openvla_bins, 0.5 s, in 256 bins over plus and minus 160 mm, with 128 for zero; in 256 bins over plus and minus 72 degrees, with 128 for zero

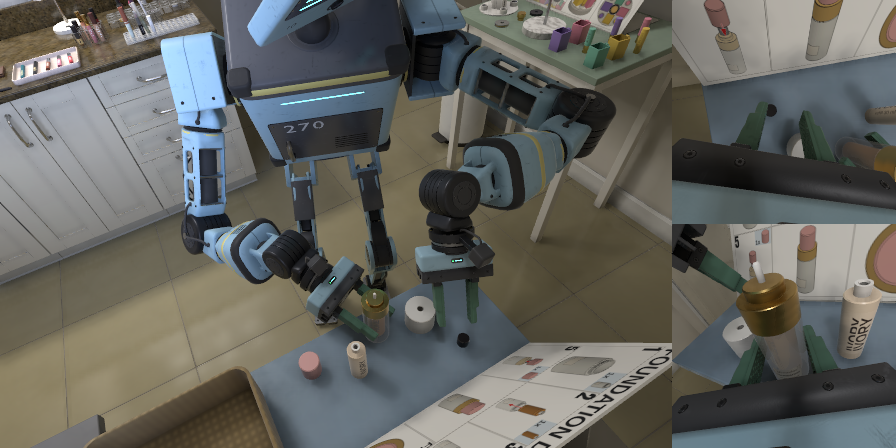R 76 171 733, 80 55 -22, -58 64 -50, 46. L 199 152 690, 13 96 25, -99 13 2, 40. Base. Camera 708, -11 -67 -74

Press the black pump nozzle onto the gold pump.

128 128 128 128 128 128 83 139 138 139 125 107 106 92 128 128 128
